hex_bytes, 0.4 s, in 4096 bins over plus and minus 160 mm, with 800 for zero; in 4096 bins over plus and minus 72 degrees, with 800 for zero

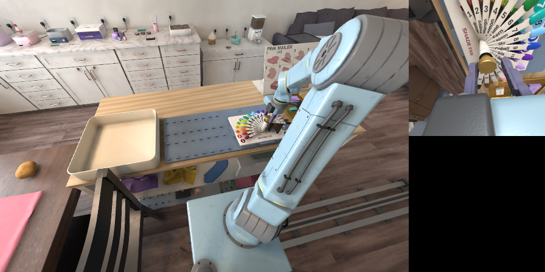R 317 475 478, 0 100 -1, -23 0 97, 40. Camera 608, 0 78 62, 100 0 0

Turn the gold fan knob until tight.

7C38387FD8057F7587FC1
